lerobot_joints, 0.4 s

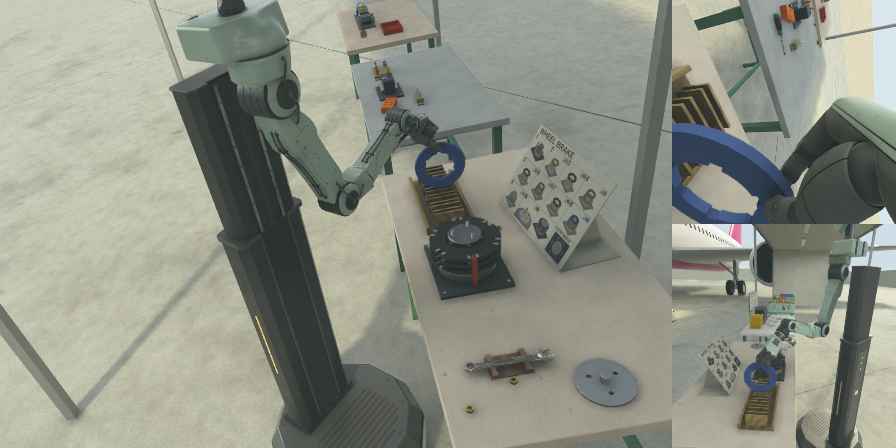R joints -92 16 95 2 -57 -56, 75 665 252, 45 46 -76, -69 72 3, 0, tips 20 44 148, 22 68 150, 8 53 78, -13 49 69. Torso joints 836. Base. Camera 1037 -761 1156, -61 56 -56, 75 63 -19
{"j1.pos": -91.5, "j2.pos": 15.8, "j3.pos": 95.2, "j4.pos": 2.2, "j5.pos": -57.2, "j6.pos": -55.8, "grip.pos": 0, "thumb_x.pos": 20.1, "thumb_y.pos": 43.7, "thumb_z.pos": 148.1, "index_x.pos": 22.0, "index_y.pos": 68.2, "index_z.pos": 149.8, "middle_x.pos": 8.1, "middle_y.pos": 53.1, "middle_z.pos": 77.6, "ring_x.pos": -13.3, "ring_y.pos": 49.4, "ring_z.pos": 69.3, "t1.pos": 835.8, "forward.pos": 0.0, "left.pos": 0.0, "turn_left.pos": 0.0}

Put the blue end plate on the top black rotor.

{"j1.pos": -90.5, "j2.pos": 11.5, "j3.pos": 109.4, "j4.pos": -9.1, "j5.pos": -68.2, "j6.pos": -43.6, "grip.pos": 0, "thumb_x.pos": 23.3, "thumb_y.pos": 73.8, "thumb_z.pos": 134.6, "index_x.pos": 27.5, "index_y.pos": 38.0, "index_z.pos": 135.2, "middle_x.pos": 8.0, "middle_y.pos": 53.8, "middle_z.pos": 76.2, "ring_x.pos": -13.3, "ring_y.pos": 51.8, "ring_z.pos": 67.5, "t1.pos": 836.0, "forward.pos": 0.0, "left.pos": 0.0, "turn_left.pos": 0.0}
